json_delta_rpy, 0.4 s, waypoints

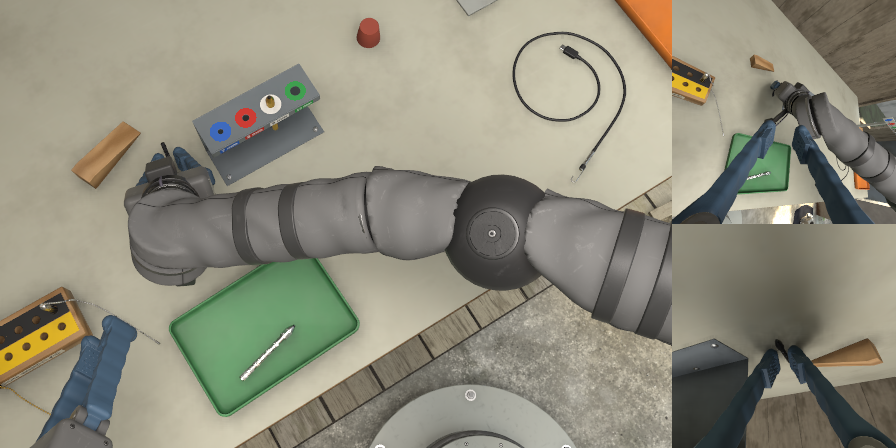R 749 40 18, 60 -26 -76, 40 91 0, 12. L 553 218 229, 56 -59 -59, -16 -77 62, 24. Camera 352 106 897, 20 -19 -96, -68 -73 0

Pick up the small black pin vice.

{"right": {"position": {"x": 0.4, "y": 0.3, "z": -4.1}, "rotation": {"roll": 0.2, "pitch": 0.0, "yaw": 0.2}, "grip": 0.05}, "left": {"position": {"x": -0.4, "y": -0.1, "z": 0.1}}}
